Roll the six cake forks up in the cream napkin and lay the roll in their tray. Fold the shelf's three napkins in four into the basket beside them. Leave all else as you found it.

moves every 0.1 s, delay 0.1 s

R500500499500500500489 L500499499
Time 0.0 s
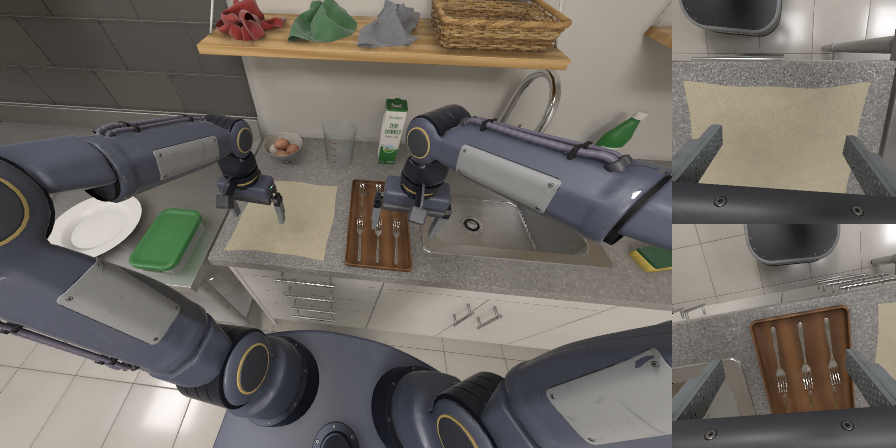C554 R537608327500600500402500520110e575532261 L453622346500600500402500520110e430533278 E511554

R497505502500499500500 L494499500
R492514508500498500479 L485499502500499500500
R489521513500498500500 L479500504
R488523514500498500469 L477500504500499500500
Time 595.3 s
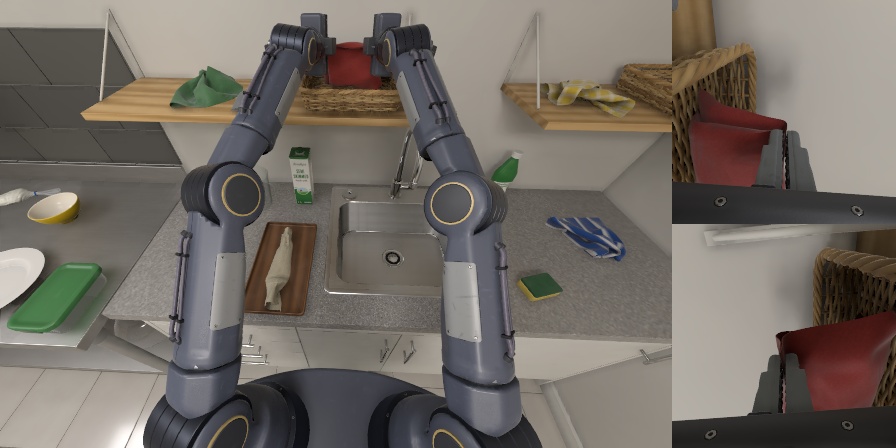C548 R524538443484517597499599483003e550562316 L496538444526517595501402518003e460559319 E503548

hold
R500503490494500501500 L500504491494500501500
R499508483488500501500 L499508483488500501500
R499508478487500501500 L499508479487500501500
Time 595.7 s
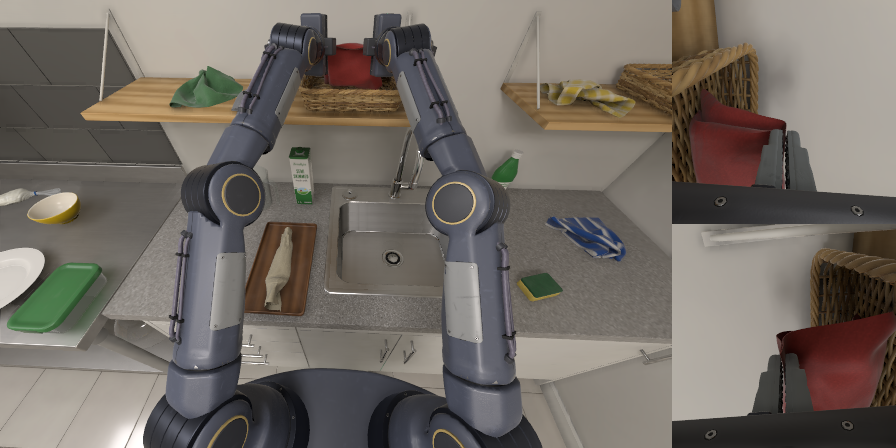C548 R524539442484520597499598480003e550561316 L496539443525520595501402521003e460559318 E503548

R499507479489500500500 L499507479489500500500
R500507480489500500500 L499507480490500500500
R499507480489500500500 L499507480490500501500
R499508480490500501500 L499508480490500501500
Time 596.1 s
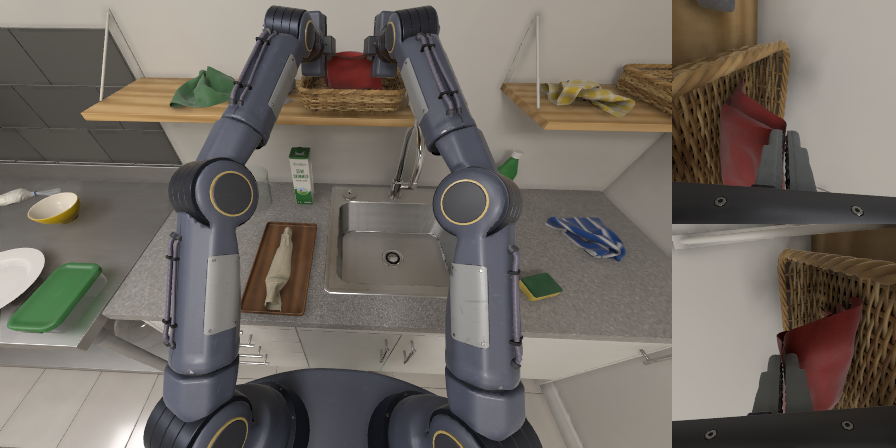C548 R524542434484536592498593463003e551557313 L496543435525536590501407537003e458555315 E503548

R499510480490500501500 L499510480489500501500
R500513481489500500500 L499512481489500501500
R499513481489500500500 L499513482489500500500
R499512482490500501500 L499512482490500500500
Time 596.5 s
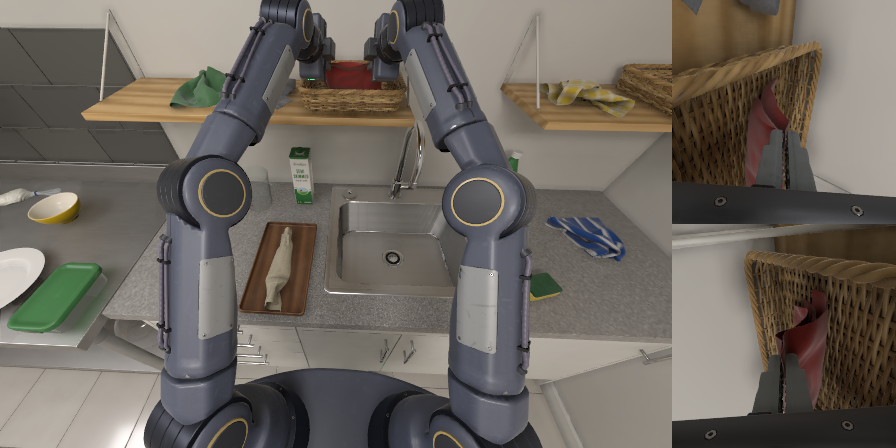C548 R523547427483550585498586449003e552554310 L496547428525550583503414551003e457552313 E503548

R499509482491500501500 L499509482491500500500
R500508482492500500500 L499507482492500501500
R499507483492500500500 L499507484492500501500
R500504489 L499504489
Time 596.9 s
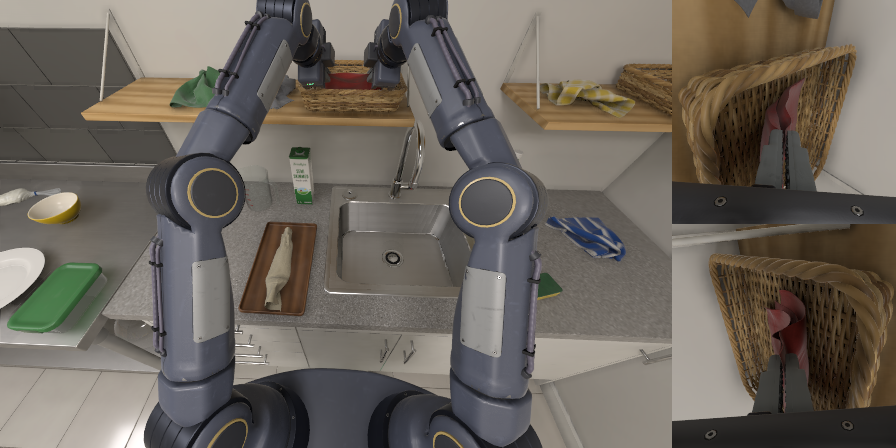C548 R523551420483560578497579438003e553552308 L495551421524561576503422562003e456550310 E503548

R500501495 L500501495
hold
hold
hold
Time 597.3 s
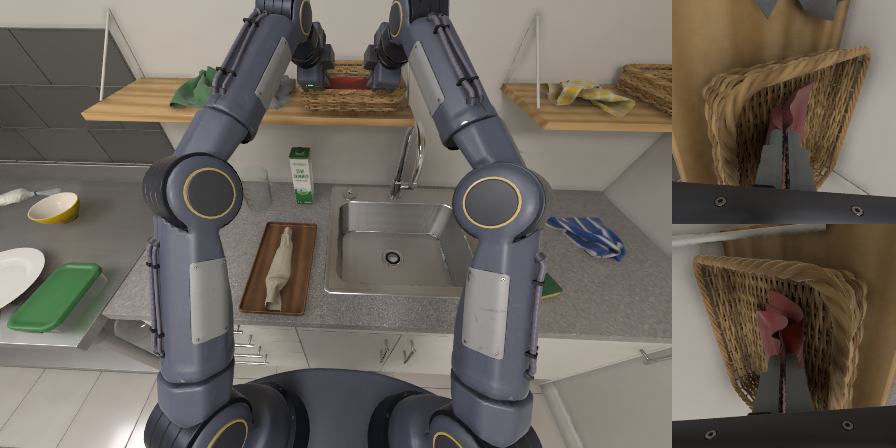C548 R523552418483564575497576435003e554551307 L495552419524564573503424565003e456550310 E503548

hold
hold
R500499499
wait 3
R501499500499500500510 L500499500500500500510
